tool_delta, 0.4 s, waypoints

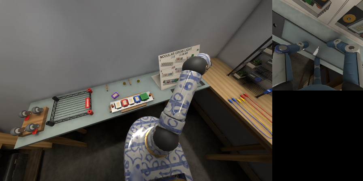R 458 661 508, -10 99 -3, 94 11 33, 57, tips 0 -36 142, 33 17 141, -33 17 141. Base. Camera 673, 0 81 58, 100 0 0

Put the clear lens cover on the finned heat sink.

R500499492497499500485t500501499i494499499m506499499 B500500500
